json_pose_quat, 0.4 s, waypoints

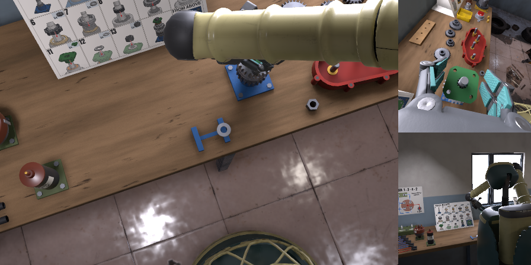R 677 -159 967, 0 -71 -70, -100 -1 1, 80. Base. Camera 377 84 1822, 19 -6 -98, -32 -95 0
{"arm": {"position": [0.677, -0.159, 0.967], "rotation": [0.273, 0.657, -0.648, 0.273], "gripper": 0.080}, "base": [0.000, 0.000, 0.000]}

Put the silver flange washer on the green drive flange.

{"arm": {"position": [0.670, -0.123, 1.009], "rotation": [0.263, 0.678, -0.626, 0.281]}}
